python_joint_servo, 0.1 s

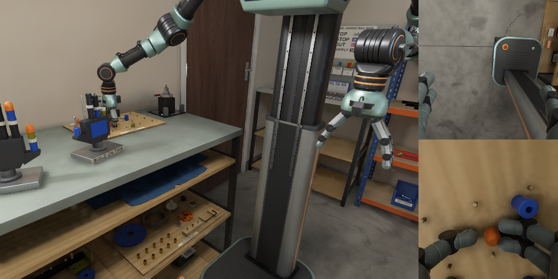R joints -4 48 48 55 -59 67, 288 -659 861, -1 -5 -100, -18 -98 5, 22, tips 0 -20 129, 12 19 131, -12 19 131. L joints -53 15 141 9 -88 102, 150 261 997, 0 0 -100, 0 -100 0, 126, tips 0 75 145, 12 -74 147, -12 -74 147. Torso joints 935. Base. Camera 796 380 1226, -70 -62 -36, -68 73 4
right.servo_j([-0.064, 0.831, 0.836, 0.964, -1.032, 1.174])
right.gripper.move(0.022)
right.move_thumb(0.000, -0.020, 0.129)
right.move_index(0.012, 0.019, 0.131)
right.move_middle(-0.012, 0.019, 0.131)
left.servo_j([-0.921, 0.263, 2.466, 0.158, -1.531, 1.775])
left.gripper.move(0.126)
left.move_thumb(0.000, 0.075, 0.145)
left.move_index(0.012, -0.074, 0.147)
left.move_middle(-0.012, -0.074, 0.147)
torso.move(0.935)
base.move(0.000, 0.000, 0.000)

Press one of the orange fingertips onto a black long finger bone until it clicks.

right.servo_j([-0.064, 0.831, 0.835, 0.963, -1.029, 1.174])
right.move_thumb(0.000, -0.021, 0.129)
